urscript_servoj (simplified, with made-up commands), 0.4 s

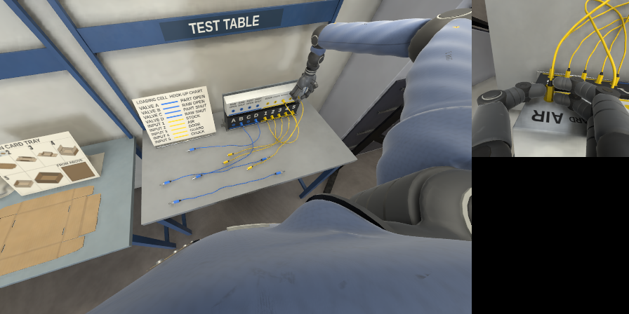R joints 96 55 -117 67 -70 9 10, 838 -686 172, 2 -3 -100, -5 100 -3, 11, tips 0 -19 159, 15 14 160, -15 16 161. Torso joints 894. Base. Head -17 57. Camera 124 -31 845, 51 -15 -85, -29 -96 0
servoj([1.6669, 0.9675, -2.0357, 1.1655, -1.2181, 0.1580, 0.1701])
rq_move(236)
set_thumb([0.000, -0.019, 0.159])
set_index([0.015, 0.014, 0.160])
set_middle([-0.015, 0.016, 0.161])
set_torso([0.894])
set_base([0.000, 0.000, 0.0000])
set_head([-0.2988, 1.0009])

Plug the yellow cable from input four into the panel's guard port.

servoj([1.6980, 0.9797, -2.0304, 1.1960, -1.2542, 0.1421, 0.1774])
rq_move(209)
set_thumb([0.000, -0.026, 0.159])
set_index([0.015, 0.024, 0.160])
set_middle([-0.015, 0.025, 0.160])
set_base([0.000, 0.000, 0.0001])
set_head([-0.2968, 0.9998])
